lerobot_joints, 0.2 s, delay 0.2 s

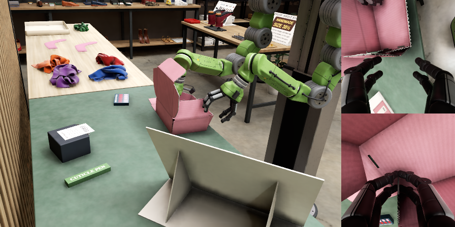R joints 1 1 27 77 134 118 82, 543 -231 21, 17 -11 -98, 56 83 0, 0, tips 18 -4 145, 18 5 145, -18 6 145, -18 -6 146. L joints -20 -14 21 114 150 108 145, 477 32 106, 48 -26 -84, -79 30 -54, 73, tips 18 45 146, 18 -44 147, -18 -44 147, -18 44 147. Torso joints 728. Base. Camera 1178 935 637, -43 -79 -43, -88 47 4
{"right_j1.pos": 0.7, "right_j2.pos": 1.4, "right_j3.pos": 27.4, "right_j4.pos": 77.4, "right_j5.pos": 133.7, "right_j6.pos": 118.4, "right_j7.pos": 82.2, "right_grip.pos": 0, "right_thumb_x.pos": 18.3, "right_thumb_y.pos": -4.1, "right_thumb_z.pos": 145.3, "right_index_x.pos": 18.4, "right_index_y.pos": 5.4, "right_index_z.pos": 145.5, "right_middle_x.pos": -18.4, "right_middle_y.pos": 6.5, "right_middle_z.pos": 144.9, "right_ring_x.pos": -18.4, "right_ring_y.pos": -6.2, "right_ring_z.pos": 145.7, "left_j1.pos": -19.9, "left_j2.pos": -13.9, "left_j3.pos": 21.2, "left_j4.pos": 114.2, "left_j5.pos": 150.1, "left_j6.pos": 108.2, "left_j7.pos": 144.6, "left_grip.pos": 58, "left_thumb_x.pos": 18.0, "left_thumb_y.pos": 44.5, "left_thumb_z.pos": 146.4, "left_index_x.pos": 18.4, "left_index_y.pos": -44.2, "left_index_z.pos": 146.5, "left_middle_x.pos": -18.4, "left_middle_y.pos": -44.1, "left_middle_z.pos": 146.7, "left_ring_x.pos": -18.4, "left_ring_y.pos": 44.0, "left_ring_z.pos": 146.9, "t1.pos": 727.7, "forward.pos": 0.0, "left.pos": 0.0, "turn_left.pos": 0.0}

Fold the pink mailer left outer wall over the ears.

{"right_j1.pos": 0.7, "right_j2.pos": 1.4, "right_j3.pos": 26.2, "right_j4.pos": 77.0, "right_j5.pos": 134.6, "right_j6.pos": 116.7, "right_j7.pos": 83.1, "right_grip.pos": 0, "right_thumb_x.pos": 18.3, "right_thumb_y.pos": 17.4, "right_thumb_z.pos": 133.1, "right_index_x.pos": 18.4, "right_index_y.pos": -25.9, "right_index_z.pos": 125.8, "right_middle_x.pos": -18.4, "right_middle_y.pos": -22.6, "right_middle_z.pos": 126.7, "right_ring_x.pos": -18.4, "right_ring_y.pos": 24.1, "right_ring_z.pos": 126.4, "left_j1.pos": -29.5, "left_j2.pos": -14.0, "left_j3.pos": 19.1, "left_j4.pos": 114.7, "left_j5.pos": 148.5, "left_j6.pos": 101.8, "left_j7.pos": 155.3, "left_grip.pos": 42, "left_thumb_x.pos": 18.0, "left_thumb_y.pos": 38.3, "left_thumb_z.pos": 146.4, "left_index_x.pos": 18.4, "left_index_y.pos": -35.9, "left_index_z.pos": 146.0, "left_middle_x.pos": -18.4, "left_middle_y.pos": -36.5, "left_middle_z.pos": 146.2, "left_ring_x.pos": -18.4, "left_ring_y.pos": 36.4, "left_ring_z.pos": 146.4, "t1.pos": 727.0, "forward.pos": 0.0, "left.pos": 0.1, "turn_left.pos": 0.0}
